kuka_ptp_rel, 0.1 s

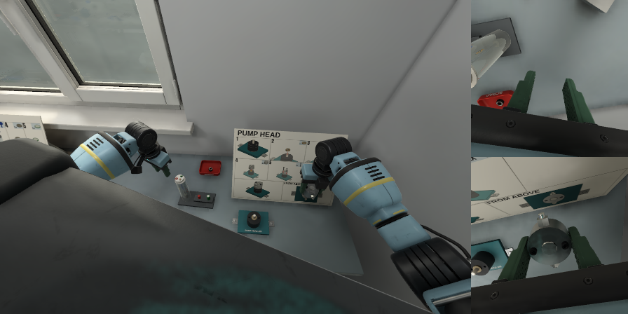R joints 58 7 -53 61 42 -93 22, 525 -88 132, 1 0 -100, 30 -95 0, 52. L joints 20 55 -19 94 53 -86 7, 398 472 126, 9 3 -100, 12 99 4, 40. Torso joints 518. Base. Head 22 48. Camera 83 30 721, 62 25 -74, 37 -93 0

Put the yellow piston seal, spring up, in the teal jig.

R: GRIP(41.8)
L: PTP_REL {A1 -4.04, A2 2.38, A3 0.36, A4 4.44, A5 1.29, A6 0.97, A7 -0.84}
